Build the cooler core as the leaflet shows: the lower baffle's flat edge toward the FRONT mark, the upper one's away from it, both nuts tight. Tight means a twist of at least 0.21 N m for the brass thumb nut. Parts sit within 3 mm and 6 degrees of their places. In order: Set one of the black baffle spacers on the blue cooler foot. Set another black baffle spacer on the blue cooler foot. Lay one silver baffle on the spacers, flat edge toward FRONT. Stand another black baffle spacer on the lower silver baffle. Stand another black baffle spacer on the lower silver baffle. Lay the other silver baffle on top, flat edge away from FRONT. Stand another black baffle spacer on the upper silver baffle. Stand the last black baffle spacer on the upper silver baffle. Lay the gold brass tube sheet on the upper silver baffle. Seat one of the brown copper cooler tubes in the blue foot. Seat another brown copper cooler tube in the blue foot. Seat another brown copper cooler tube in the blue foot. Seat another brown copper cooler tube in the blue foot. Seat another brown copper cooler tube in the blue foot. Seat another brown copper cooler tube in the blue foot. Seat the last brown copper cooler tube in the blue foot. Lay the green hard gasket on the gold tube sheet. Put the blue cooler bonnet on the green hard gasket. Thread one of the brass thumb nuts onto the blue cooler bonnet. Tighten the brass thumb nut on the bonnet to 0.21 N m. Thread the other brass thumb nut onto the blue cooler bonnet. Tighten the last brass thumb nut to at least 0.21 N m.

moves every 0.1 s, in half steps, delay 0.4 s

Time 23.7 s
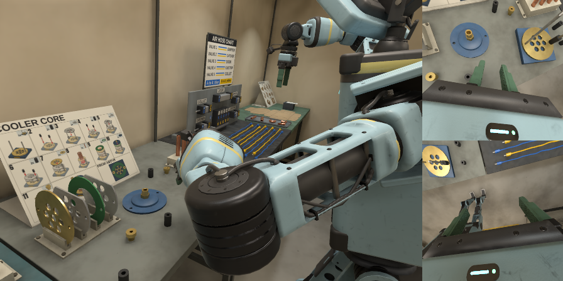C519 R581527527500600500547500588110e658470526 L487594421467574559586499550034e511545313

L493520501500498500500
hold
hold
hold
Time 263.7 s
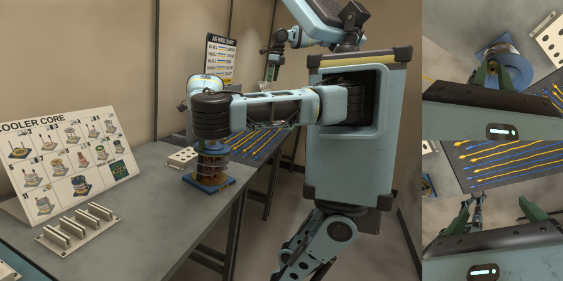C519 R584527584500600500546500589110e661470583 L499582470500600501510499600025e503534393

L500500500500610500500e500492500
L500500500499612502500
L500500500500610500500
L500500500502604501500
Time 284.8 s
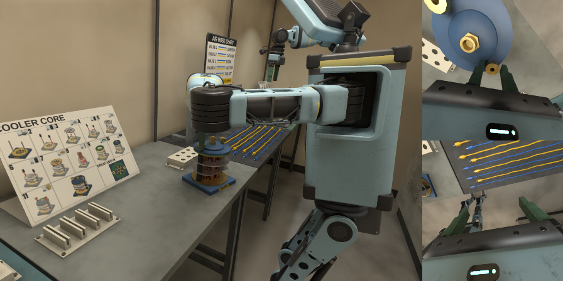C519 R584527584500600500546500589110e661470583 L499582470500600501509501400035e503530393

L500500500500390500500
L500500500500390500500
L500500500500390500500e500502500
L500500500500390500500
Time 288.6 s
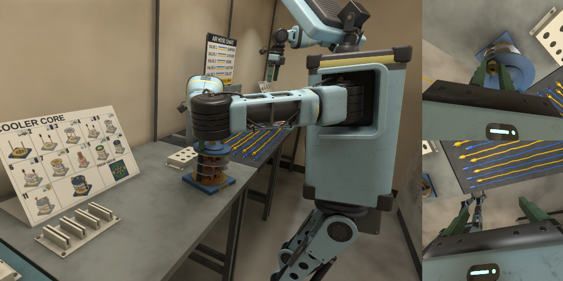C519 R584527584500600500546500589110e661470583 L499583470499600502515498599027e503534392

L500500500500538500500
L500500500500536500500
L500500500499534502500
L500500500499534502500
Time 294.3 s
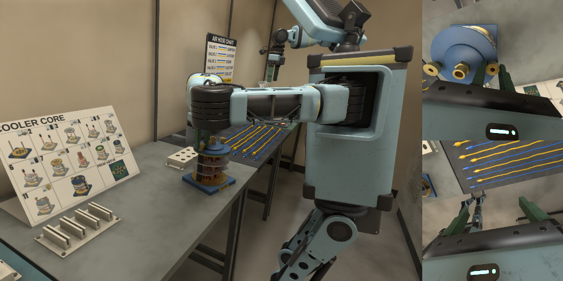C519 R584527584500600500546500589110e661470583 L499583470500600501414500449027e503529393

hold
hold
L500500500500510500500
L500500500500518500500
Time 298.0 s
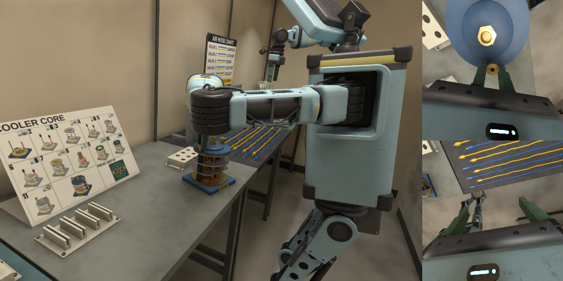C519 R584527584500600500546500589110e661470583 L499583470500600501545501410025e503531393

L500500500500506500500
hold
L500500500500504500519
hold
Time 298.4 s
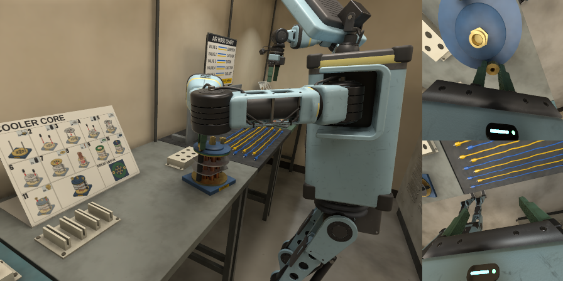C519 R584527584500600500546500589110e661470583 L499583470500600501524501403025e503531393

hold
hold
L500498500
L500486500
L500470500
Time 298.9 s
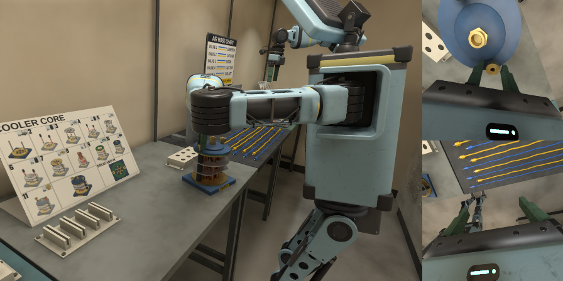C519 R584527584500600500546500589110e661470583 L499583470500600501523501403044e503531393

L500444500e497468501
L505422498
L518414488
L533424477
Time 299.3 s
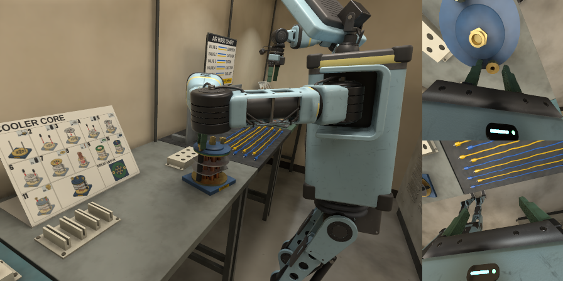C519 R584527584500600500546500589110e661470583 L499581470500600501522501403044e503531393

L549438464
L558454459
L546472467
L531484478
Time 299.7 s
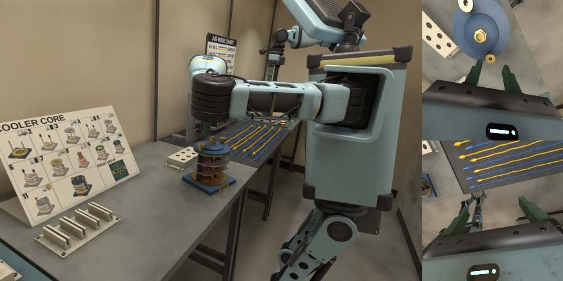C519 R584527584500600500546500589110e661470583 L501565468500600501522501403044e503524392

L515494489
hold
hold
hold
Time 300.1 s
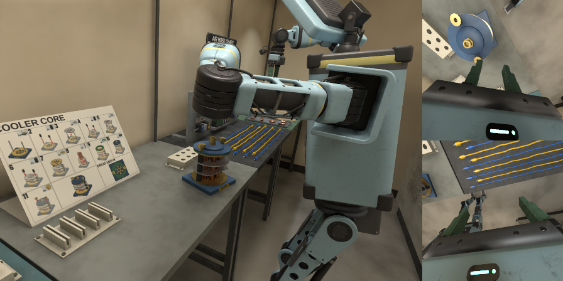C519 R584527584500600500546500589110e661470583 L512556461499600501522501403044e504519386

hold
hold
hold
hold
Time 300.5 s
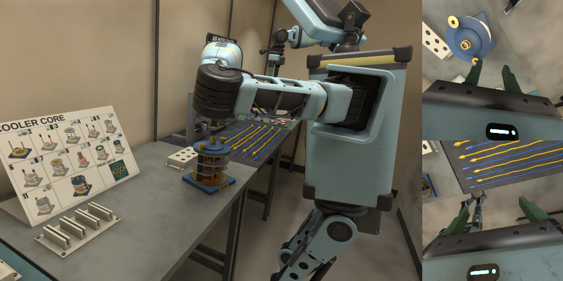C519 R584527584500600500546500589110e661470583 L513555460500600501522501403044e504519385

hold
hold
hold
hold
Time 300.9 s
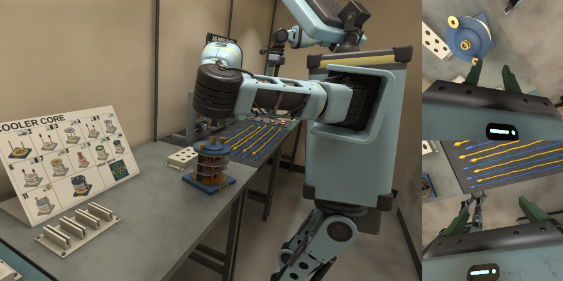C519 R584527584500600500546500589110e661470583 L513555460500600501522501403044e504519385

done
